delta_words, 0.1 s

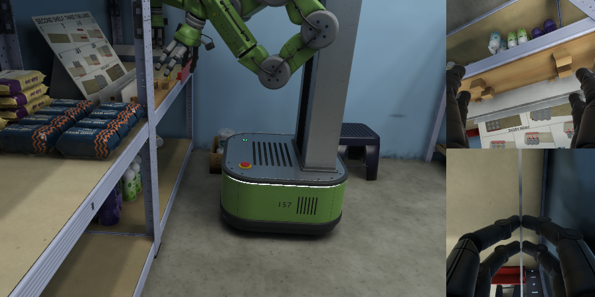R -318 245 1877, 0 100 0, 6 0 100, 0, tips 19 -5 145, 18 7 145, -18 6 146, -18 -6 146. L -148 226 1204, -40 91 12, -45 -9 -89, 126, tips 18 74 147, 18 -74 147, -18 -74 147, -18 74 147. Base. Camera 817, 1 39 92, 100 -3 0

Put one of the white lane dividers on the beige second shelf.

R up 1 tipaway 0 open 1t500526483i500464475m500463474r500536474 L right 0i500500500m500501500r500501500 B500500500
